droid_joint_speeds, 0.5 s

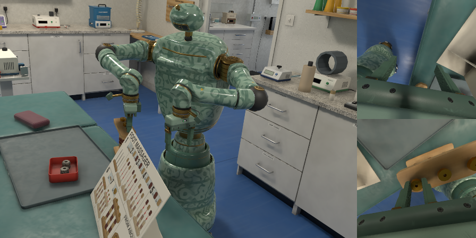R joints 107 7 -101 80 125 -97 -35, 525 11 878, 0 -1 -100, -68 -73 1, 24. L joints 92 50 -77 98 123 -119 -23, 536 275 896, 0 1 -100, 94 -34 0, 88. Torso joints 236. Base. Camera 1511 901 1463, -78 -51 -37, -57 82 8

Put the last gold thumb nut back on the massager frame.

[0.24, -0.06, -0.34, 0.00, 0.19, 0.35, 1.80, 0.81, 0.00, 0.00, 0.00, 0.00, 0.01, 0.00, 0.00, 0.20, -0.002, 0.000, 0.000, 0.000]
